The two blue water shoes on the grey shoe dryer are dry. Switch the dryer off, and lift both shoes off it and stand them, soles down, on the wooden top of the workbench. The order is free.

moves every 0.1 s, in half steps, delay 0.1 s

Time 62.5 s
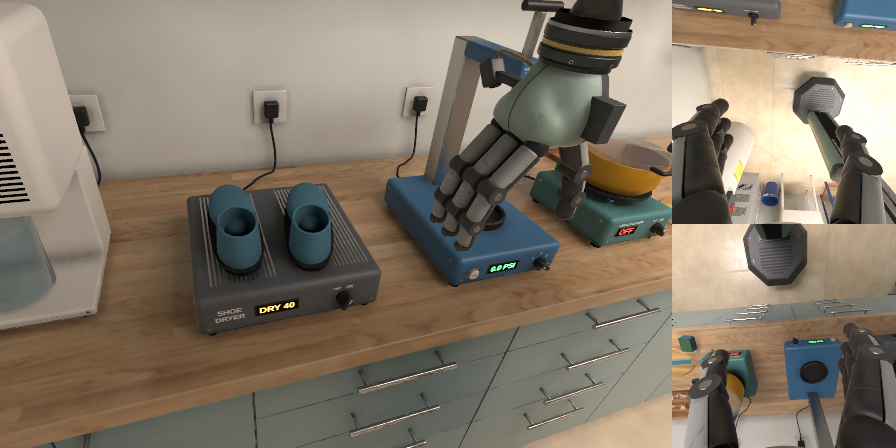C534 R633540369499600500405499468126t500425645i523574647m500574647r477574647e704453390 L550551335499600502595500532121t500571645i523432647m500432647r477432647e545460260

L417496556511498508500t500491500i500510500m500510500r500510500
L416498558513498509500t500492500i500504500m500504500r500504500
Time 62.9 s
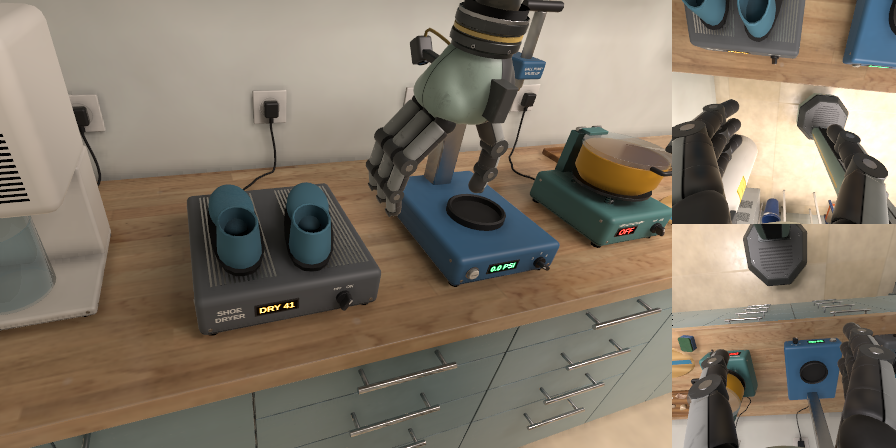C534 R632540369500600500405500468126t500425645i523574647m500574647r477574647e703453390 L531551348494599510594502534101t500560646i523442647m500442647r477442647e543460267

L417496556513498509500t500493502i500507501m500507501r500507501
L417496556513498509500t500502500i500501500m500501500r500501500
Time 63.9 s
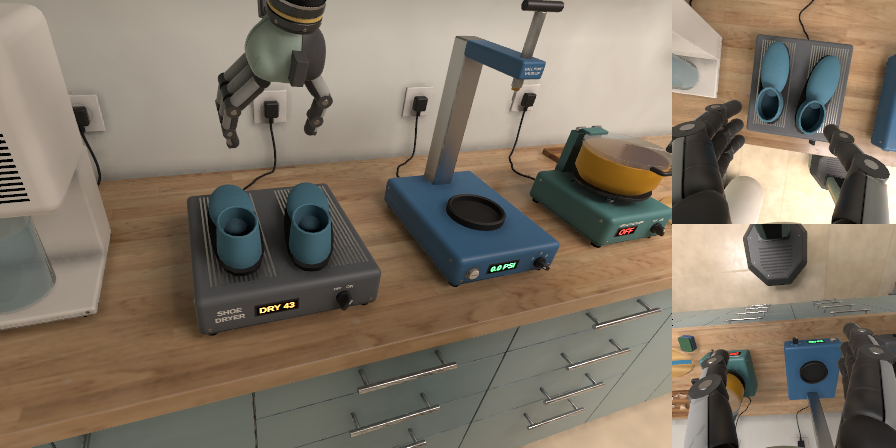C534 R632540369499600500405499468126t500425645i523574647m500574647r477574647e704453390 L482551380480593530592508539094t500557645i523445646m500445646r477445646e535465292

L430496548511498508500
L449496538510498507500
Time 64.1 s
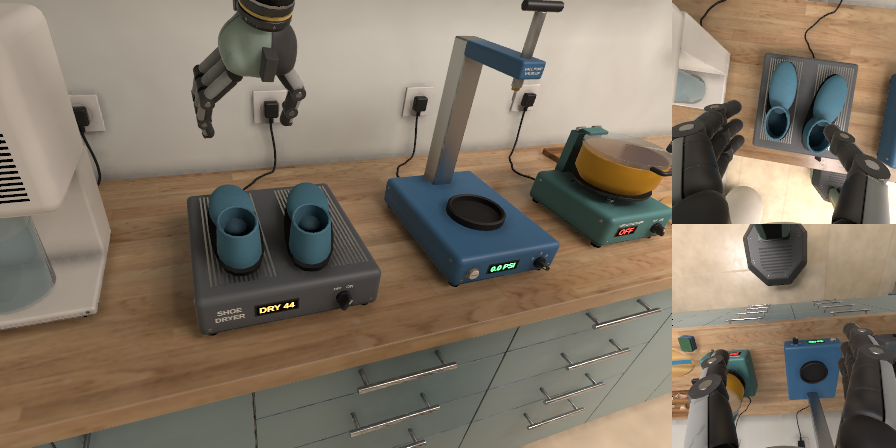C534 R633540369499600500405499468126t500425645i523574647m500574647r477574647e704453390 L473551386477591534591508540095t500557645i523444646m500444646r477444646e534467299

L474496523t500501500
L493496507
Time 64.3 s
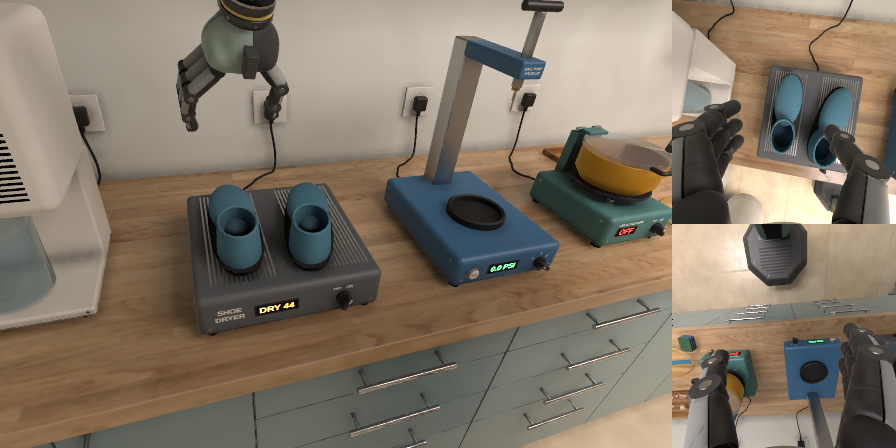C534 R632540369500600500405500468126t500425645i523574647m500574647r477574647e704453390 L468551390476590536591508540095t500557645i523444646m500444646r477444646e534469303

hold
hold
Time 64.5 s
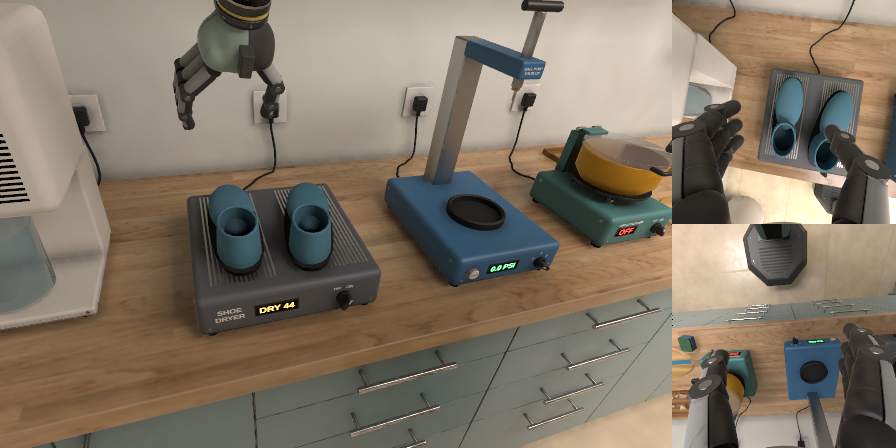C534 R632540369499600500405499468126t500425645i523574647m500574647r477574647e704453390 L467551391475590536591508540096t500557645i523444646m500444646r477444646e534469305

hold
hold
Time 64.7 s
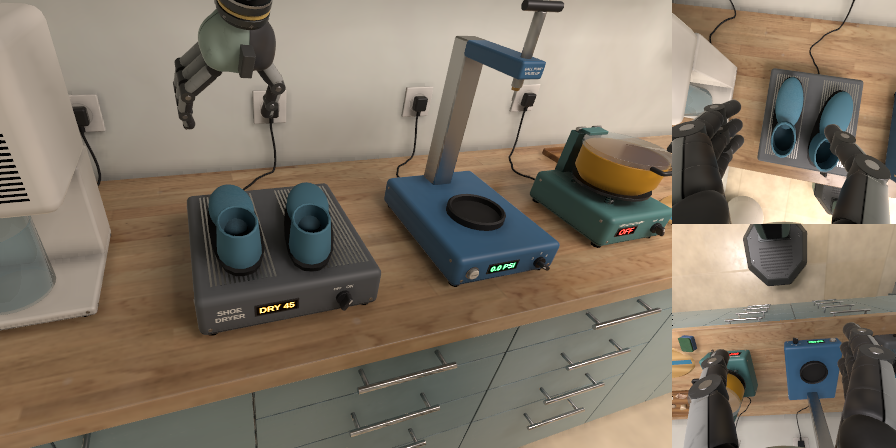C534 R633540369499600500405499468126t500425645i523574647m500574647r477574647e704453390 L468550391475590537591509541096t500558645i523444646m500444646r477444646e534469304

hold
L504496498
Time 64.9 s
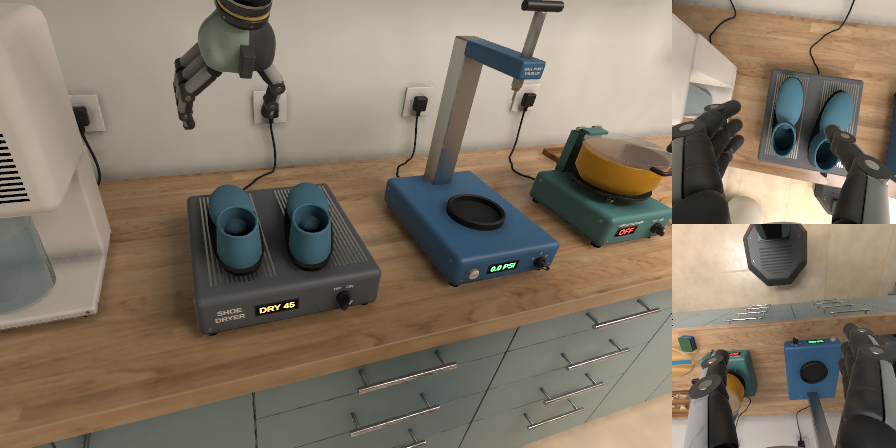C534 R632540369499600500405499468126t500425645i523574647m500574647r477574647e704453390 L467551391475590537591509541096t500558645i523444646m500444646r477444646e534470304

L507494497
hold
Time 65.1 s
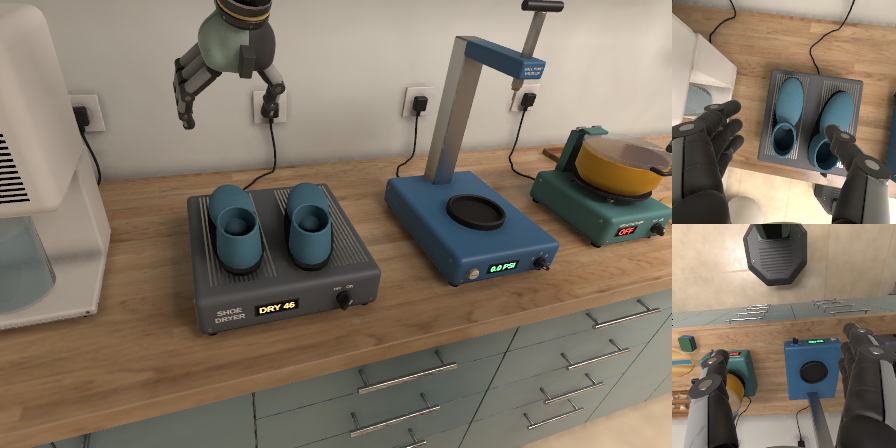C534 R632540369500600500405499468126t500425645i523574647m500574647r477574647e704453390 L468550391475590537591509541096t500558645i523444646m500444646r477444646e534469304

hold
hold
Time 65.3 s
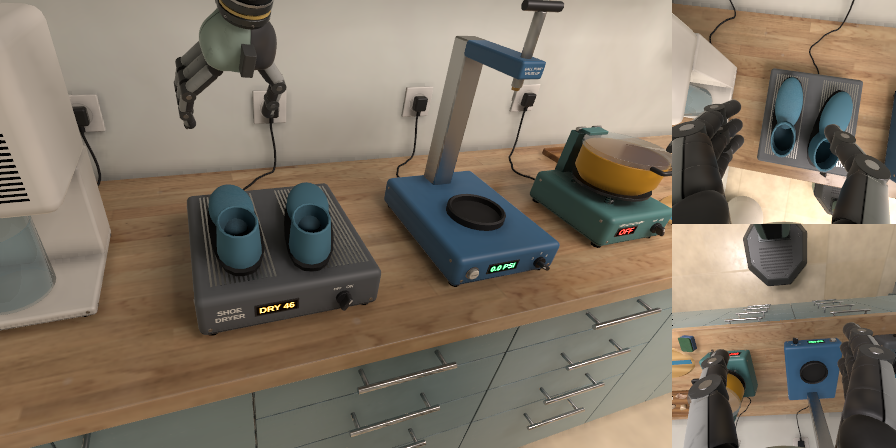C534 R633540369500600500405499468126t500425645i523574647m500574647r477574647e704453390 L468550391475590537591509541096t500558645i523444646m500444646r477444646e534469304

R503500500 L502500497
R503508500e497510500 L504506498e496516502
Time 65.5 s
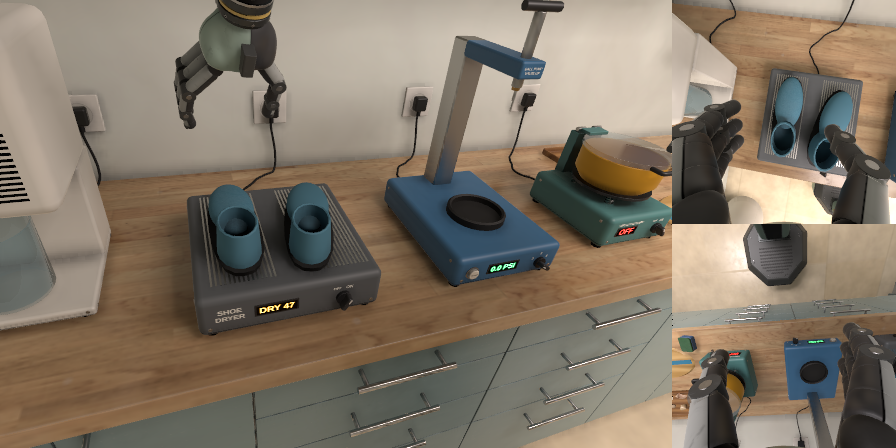C534 R633540369499600500405499468126t500425645i523574647m500574647r477574647e704453390 L468550391475590537591509541096t500558645i523444646m500444646r477444646e534469304

R504522498e497524500 L504520498e496530502
R504536498e497538500 L504534498e499540504
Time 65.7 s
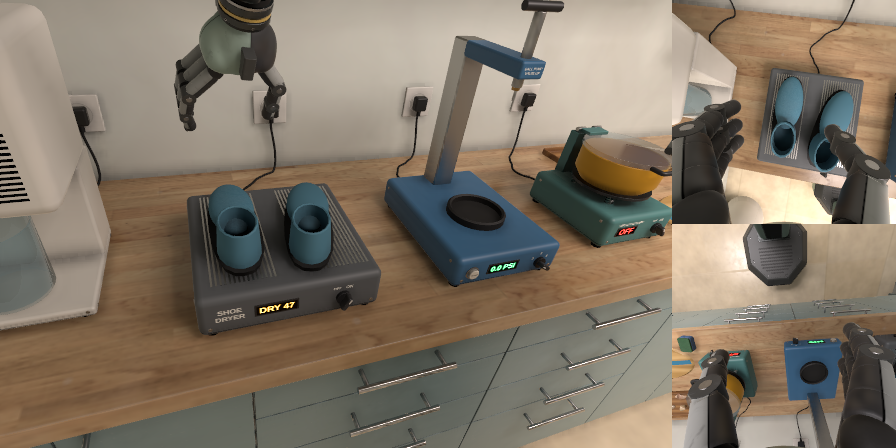C534 R633542369499600500405499468126t500425645i523574647m500574647r477574647e704454390 L468552391475590537591509541096t500558645i523444646m500444646r477444646e533470304

R503546500e496546502 L503544500e498546506
R503548500e495548504 L503548500e498548506
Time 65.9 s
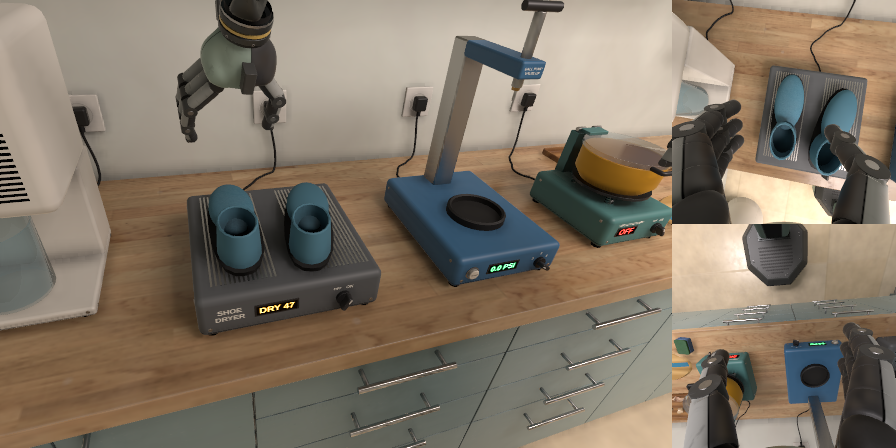C534 R633547369499600500405499468126t500425645i523574647m500574647r477574647e704458390 L468557390475590537591509541096t500558645i523444646m500444646r477444646e533474304

R504542498e496542502 L503542500e499544504
R504538498e497540500 L504536498e499540504
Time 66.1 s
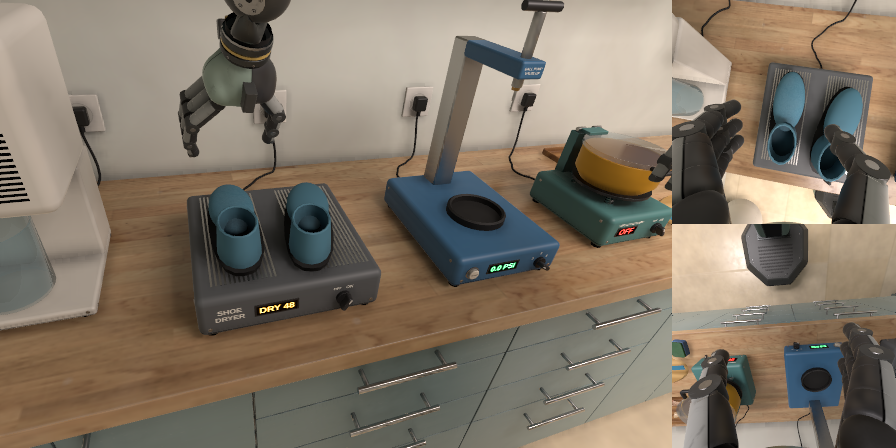C534 R632552369500600500405499468126t500425645i523574647m500574647r477574647e703463390 L468562391475590537591509541096t500558645i523444646m500444646r477444646e533480304

R504538498e497540500 L505534496e499540504
R504536498e497538498 L504534498e501540506
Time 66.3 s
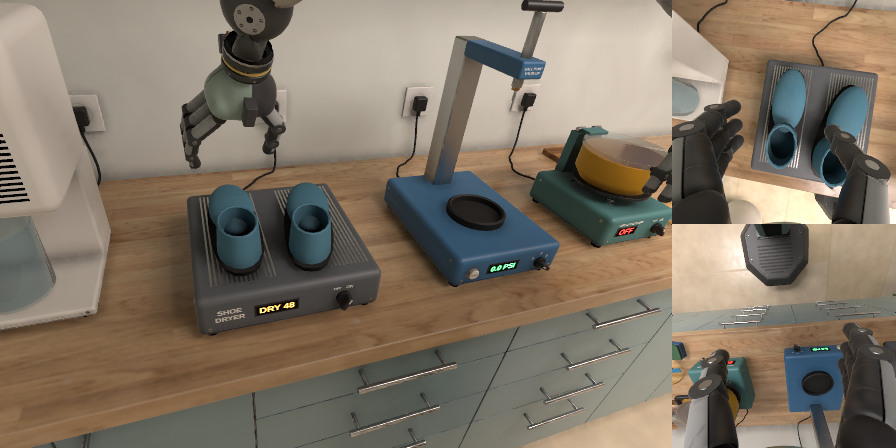C534 R632556369500600500405499468126t500425645i523574647m500574647r477574647e703467391 L468566391475590537591509541096t500558645i523444646m500444646r477444646e533484304

R504538498e497540498 L504536498e501542506
R501536498e498542499 L503536500e501542506
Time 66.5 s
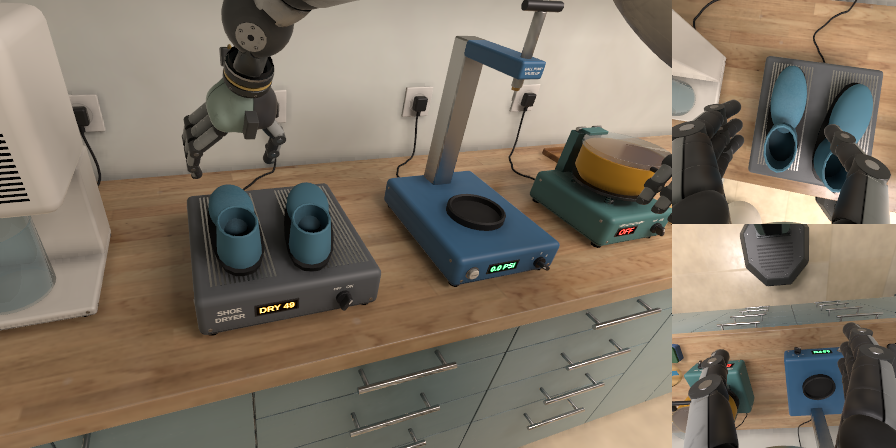C534 R633561369500600500405500468126t500425645i523574647m500574647r477574647e703471390 L468571391475590537591509541096t500558645i523444646m500444646r477444646e533488304

R501540498e497544500 L503540500e499546504
R504536498e498540499 L501534498e499542504
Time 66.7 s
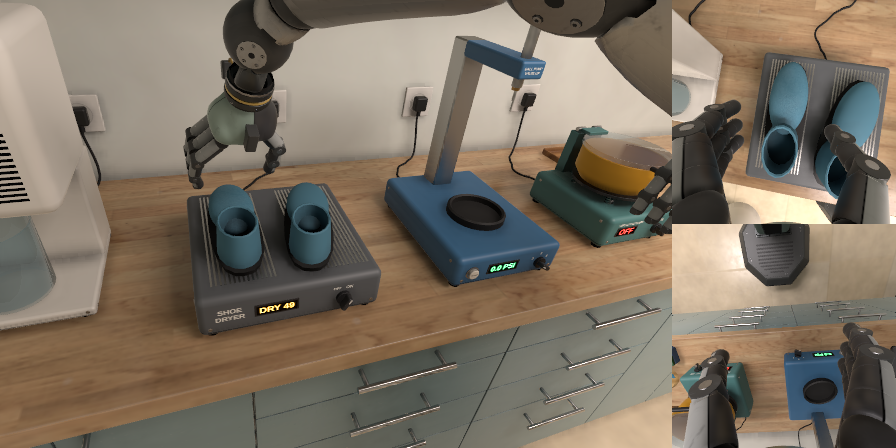C534 R632565369499600500405499468126t500425645i523574647m500574647r477574647e703476390 L468575391475590537591509541096t500558645i523444646m500444646r477444646e533493304

R504526498e501534496 L502524497e502536504
R504512498e501520496 Le504522505
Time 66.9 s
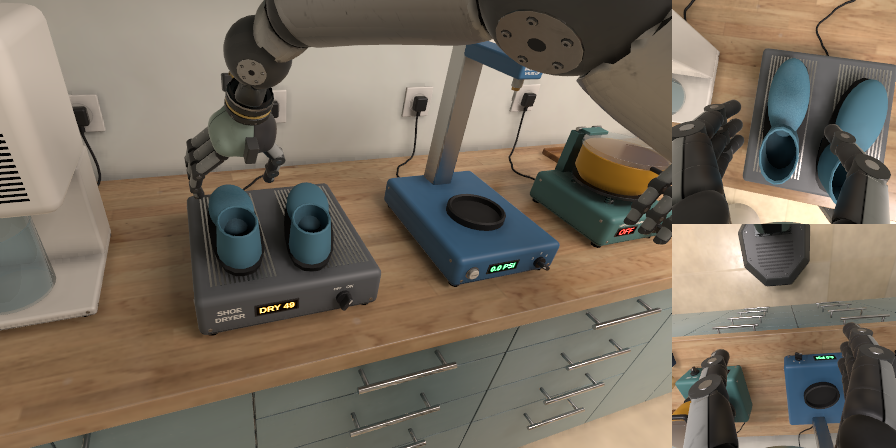C534 R632569369500600500405500468126t500425645i523574647m500574647r477574647e703480390 L468579391475590537591509541096t500558645i523444646m500444646r477444646e533497304

hold
hold
